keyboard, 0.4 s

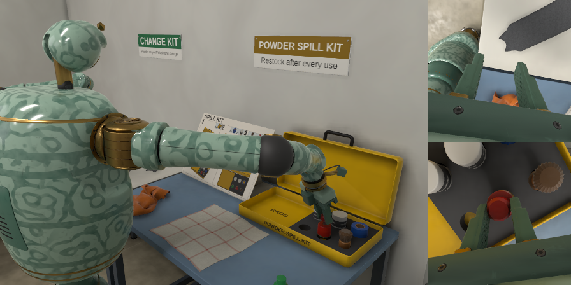R 328 559 957, 32 94 13, 38 0 -93, 27. L -529 417 1404, 0 100 0, 75 0 66, 40. Base. Camera 653, 0 31 95, 100 2 0

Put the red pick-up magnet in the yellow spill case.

R> f1 x10
